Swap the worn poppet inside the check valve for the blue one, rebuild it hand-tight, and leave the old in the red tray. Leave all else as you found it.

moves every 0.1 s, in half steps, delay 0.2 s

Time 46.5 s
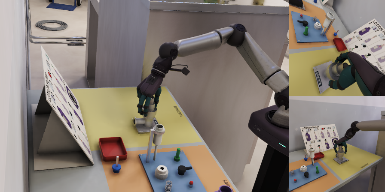C528 R525683563501600501435502424061t516508625i524583625m506584626r489543557l478542552e613620632

R502496501499624504500r501497504l501498505
R503492503499624504500i499500500r501498504l501499504e524390306
R502488501500624506500r501498504l501499504e510430329
R501486502502632506500r500500503e489466360
R499488502504644505500r500500504e464496381
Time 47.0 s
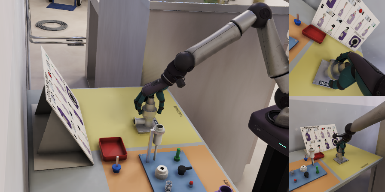C528 R526684562503600500400503491061t516509625i524584625m506584626r490540562l478539557e621589602

R499490502503654503500e439522397
R498494501503662503500r500500501e420546408
R500494500505664503500
R504496499504664501500i500499500m500499500
R505496496504638499500t499505500i500495500m500495500e415576443
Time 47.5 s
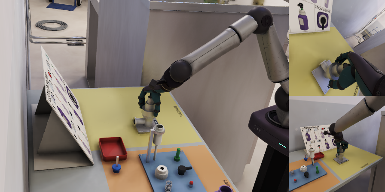C528 R525683563500600498444502583061t516509625i523584625m506585626r490540567l479539559e615587579

R505498496504596499500t499500500
R505498496501554498500i500495500m500495500
Rt501510499i500496500m500495499r500500499
Rt502528495i499488498m500487496r500500497l500500498
Rt504543488i498480496m499480494
